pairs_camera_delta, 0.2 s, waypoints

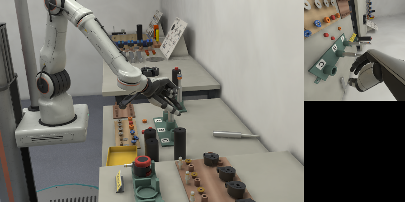R 104 39 1464, 77 61 20, 4 -35 94, 23, tips 21 44 177, 34 88 178, 9 89 178, -14 57 94, -30 55 85. Base. Camera 701, -3 -94 -35

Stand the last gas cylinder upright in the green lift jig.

position x=+131 y=+18 z=+22 rotation rx=+3.3 ry=-2.8 rz=+19.6 grip=+18 thumb thumb_x=+0 thumb_y=-9 thumb_z=+0 index index_x=+0 index_y=+9 index_z=+0 middle middle_x=+0 middle_y=+9 middle_z=+0 ring ring_x=+0 ring_y=+0 ring_z=+0 little little_x=+1 little_y=+0 little_z=+0 | base forward=-1 left=+0 turn_left=+0.0
